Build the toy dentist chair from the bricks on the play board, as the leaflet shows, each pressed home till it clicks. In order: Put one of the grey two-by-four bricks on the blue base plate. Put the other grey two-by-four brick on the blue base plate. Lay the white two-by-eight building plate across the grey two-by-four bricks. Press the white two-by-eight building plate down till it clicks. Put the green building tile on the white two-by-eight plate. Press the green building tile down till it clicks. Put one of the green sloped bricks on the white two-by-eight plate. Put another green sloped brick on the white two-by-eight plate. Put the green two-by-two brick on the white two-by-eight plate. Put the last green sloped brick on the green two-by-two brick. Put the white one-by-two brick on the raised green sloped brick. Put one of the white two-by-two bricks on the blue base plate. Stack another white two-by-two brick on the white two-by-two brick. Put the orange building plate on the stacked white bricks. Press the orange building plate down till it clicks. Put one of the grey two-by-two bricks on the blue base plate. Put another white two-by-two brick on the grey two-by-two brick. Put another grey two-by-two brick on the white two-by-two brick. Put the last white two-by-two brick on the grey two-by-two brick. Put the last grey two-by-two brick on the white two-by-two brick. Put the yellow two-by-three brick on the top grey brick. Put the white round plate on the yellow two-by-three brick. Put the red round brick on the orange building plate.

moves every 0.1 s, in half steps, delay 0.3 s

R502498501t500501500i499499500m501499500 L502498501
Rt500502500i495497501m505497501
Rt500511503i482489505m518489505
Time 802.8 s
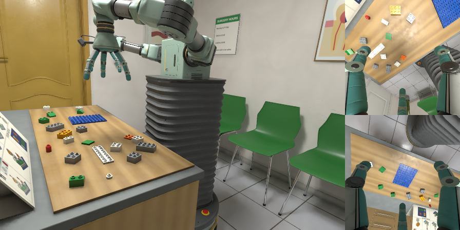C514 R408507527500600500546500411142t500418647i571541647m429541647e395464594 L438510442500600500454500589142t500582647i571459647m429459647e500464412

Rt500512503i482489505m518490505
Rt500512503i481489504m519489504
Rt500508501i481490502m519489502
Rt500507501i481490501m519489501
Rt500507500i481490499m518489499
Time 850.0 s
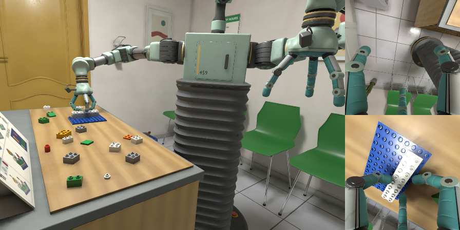C514 R387561509512598485445520581047t500468633i527515632m473516633e427484566 L579510372500600500402500522142t500582647i571459647m429459647e642464401

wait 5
R502492501t500503500i497499500m503498500
R503486500500506500500t500511500i490494500m511494500
R506486499507528498500t500511500i490494500e502504501
R510492500511556496500t500510500i490494500m510494500e502510501
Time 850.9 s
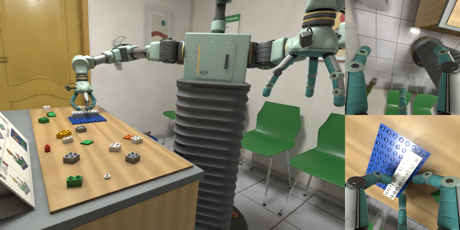C514 R387560509512598485445520581048t500468632i528516632m472516633e428483566 L579510372500600500402500522142t500582647i571459647m429459647e642464401

R512496502515576497500t500511500i490495500m510494500e502510501
R512496502515584497500t500502498i495497497m505497497e502506501
R513496500517584498500t500499500i498499500m502499500e502510501
R513496500514584499500t500502500i498499500m502499500e503512503
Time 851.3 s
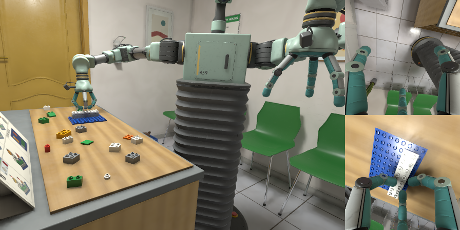C514 R388559509511598486462517591024t500480633i517510633m483510633e428483567 L579510372500600500402500522142t500582647i571459647m429459647e642464401

R513498500516586500500t500502501e502512501
R512496502514586501500t500504500e503516503
R513498500513586503500t500503498i495497497m505497497
R513496500510586503500t500509495i488493491m513493491
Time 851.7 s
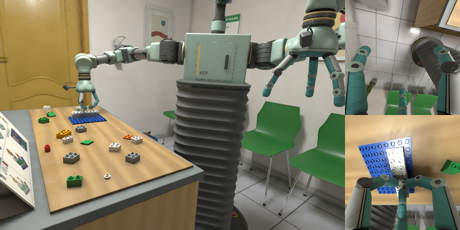C514 R390558509507599491511508599015t500483632i513508632m487508632e429485568 L579510372500600500402500522142t500582647i571459647m429459647e642464401

R513498500510586503500t500501500i498499499m502499499
R512498502509582505500t500504498i495497497m505497497e500518497
R509504502507556503500t500497503i504503503m496504503
R506512502503530503500m496503503
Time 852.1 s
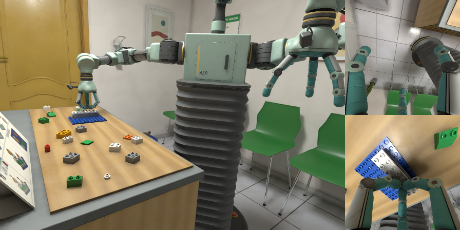C514 R391558509502600497559501581001t500490629i507504629m493503629e429488568 L579510372500600500402500522142t500582647i571459647m429459647e642464401

R502528504i504503503
R501538506
R499540507
R501546508
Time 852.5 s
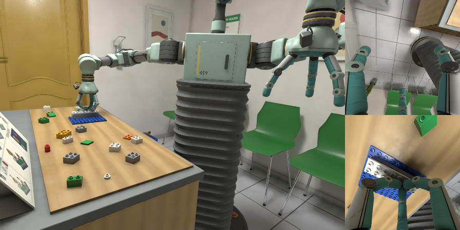C514 R393560509500600500581500558007t500488632i510506631m490505631e430490568 L579510372500600500402500522142t500582647i571459647m429459647e642464401

R500544510i500500502m499500502
R498540509t500501501i497498500m503498500
R499522507t500505500i493496497m507496497
R502504504t500508498i489494494m512493494e498500499
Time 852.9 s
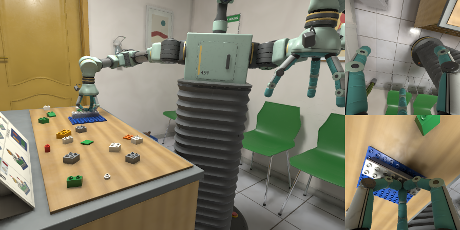C514 R393562509498600499581502558005t500489628i509505628m491505628e430492568 L580510372500600500402499522142t500582647i571459647m429459647e642464401

R500486503t500508498m512493493e498496499
R502474501t500507498m511493493
R503472503t500505498i490495494m507495495
R503474500t500495504i503502504m494503504
